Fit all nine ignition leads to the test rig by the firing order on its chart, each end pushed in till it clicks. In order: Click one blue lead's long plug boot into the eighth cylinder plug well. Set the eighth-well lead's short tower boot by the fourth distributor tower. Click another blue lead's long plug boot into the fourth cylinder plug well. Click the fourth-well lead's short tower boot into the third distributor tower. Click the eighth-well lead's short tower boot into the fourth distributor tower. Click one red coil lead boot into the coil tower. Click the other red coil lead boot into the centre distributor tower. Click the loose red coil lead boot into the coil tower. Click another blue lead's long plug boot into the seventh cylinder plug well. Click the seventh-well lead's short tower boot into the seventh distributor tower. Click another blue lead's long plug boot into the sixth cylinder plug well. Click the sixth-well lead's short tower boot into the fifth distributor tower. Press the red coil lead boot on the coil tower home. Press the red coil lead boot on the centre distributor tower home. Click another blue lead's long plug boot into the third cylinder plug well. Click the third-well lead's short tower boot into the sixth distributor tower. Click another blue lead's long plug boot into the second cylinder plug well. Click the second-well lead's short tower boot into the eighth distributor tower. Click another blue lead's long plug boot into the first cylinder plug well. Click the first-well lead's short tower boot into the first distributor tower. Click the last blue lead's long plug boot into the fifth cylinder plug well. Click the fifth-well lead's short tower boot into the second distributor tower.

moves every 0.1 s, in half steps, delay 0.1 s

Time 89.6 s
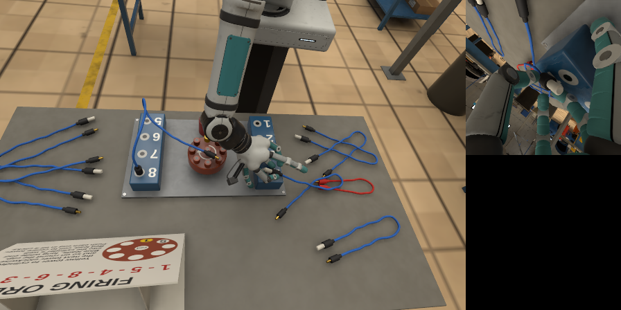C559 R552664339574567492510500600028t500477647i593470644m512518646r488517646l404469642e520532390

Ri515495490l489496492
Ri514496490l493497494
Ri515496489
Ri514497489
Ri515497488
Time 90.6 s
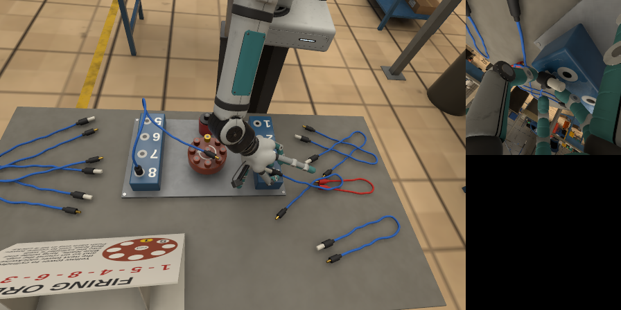C559 R552664339562578506500492600037t500473646i617463625m515521646r485521646l389464630e525530390

R504484500504474558500l499500499
R506486499494476556500i498500502
R508488498485478552500
R508492498479480544500
R506496499475482535500
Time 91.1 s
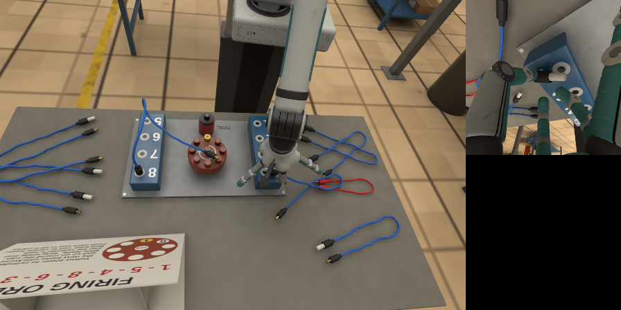C559 R553661338511599509481493598038t500473646i613464629m516521646r484522646l387464629e544519397

R504504500480486523500
R503514501489494510500
R501522502
R498522501
R499516503
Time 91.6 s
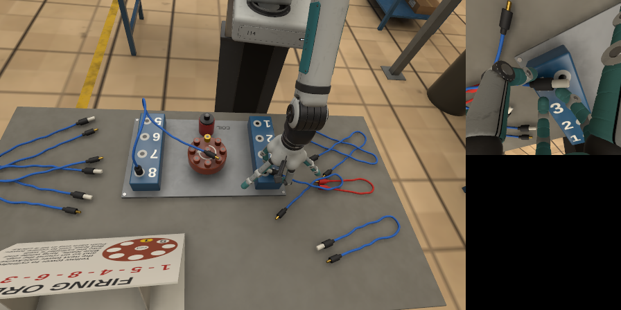C559 R554665337500600500476500597038t500473646i613464629m516521646r484522646l387464629e548520397

R497506504
R497500504
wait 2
Rt500503500m498498500r502497500
Rt500506500m496495500r504495500
Rt500509500m494493500r506492500
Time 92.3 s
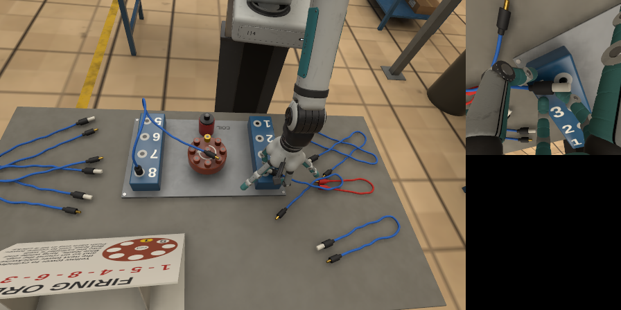C559 R554666338500600500476500597037t500473646i613464629m516521646r485521647l387464629e548520396

Rt500511500m493491500r506491500
Rt500509500r505493500
Rt500502498i499500501m499497498r501499498l501500501
Rt500505495i496501503m496494494r502498496l505502505
Rt500507494i493502506m495492493r502497495l506502505
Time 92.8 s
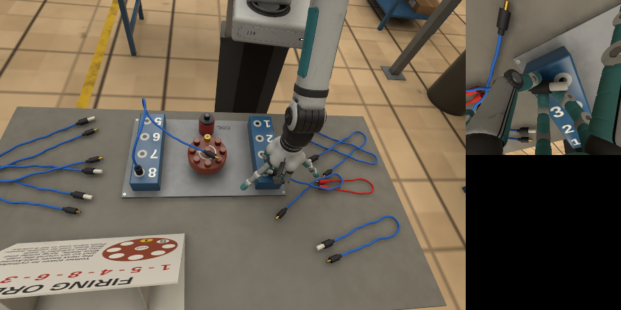C559 R553666338500600500476500597020t500482647i613464629m511516648r490513646l388464629e548520396

Rt500507496m496494496r502497498l506502505
Ri494502505m497494497l506502505
Ri494502505r502498500l506502505
Ri494502505m497493497l506502505
Ri494502504l506502504
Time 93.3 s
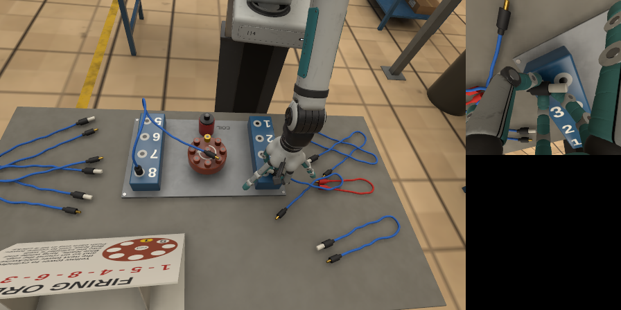C559 R554666338500600500476500597019t500482646i604467637m511516646r491513645l397467638e548520396

hold
hold
R498502501i496501502m496493497l503501502
R498504501i495502503l504501502
R499504503i494502503
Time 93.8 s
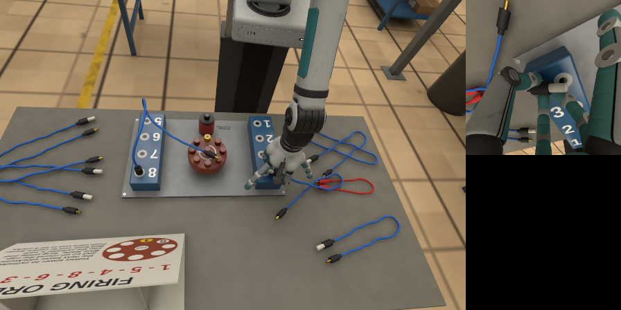C559 R554667337500600500476500597019t500482645i597469641m511515646r491513645l403469642e548520396

R499506503m495492496r501497499
Rt500508497i496501502m494491495r501496498l503501501
Rt500508496i497501501m493491494r502496498l503501502
Rt500509496m493490494r502495498l504501502
Rt500508496
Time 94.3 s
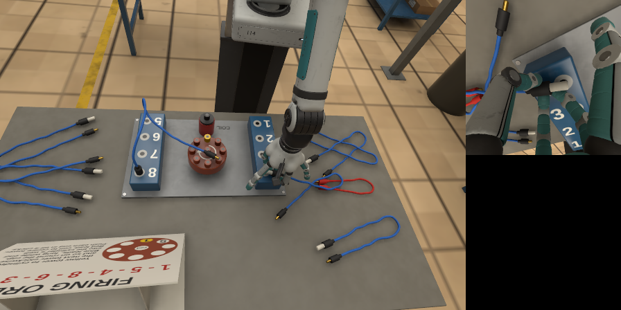C559 R553667337501600500476501597018t500483645i590471645m511516647r492513645l408470644e548521395

Rt500506497m495492495r502496498l501500500
R499500503t500502499m498497498r501499499l499500499
Rt500499500m500501500r500501500l498499499
R499500503
Rt500499500m500501500r499501500l499500500
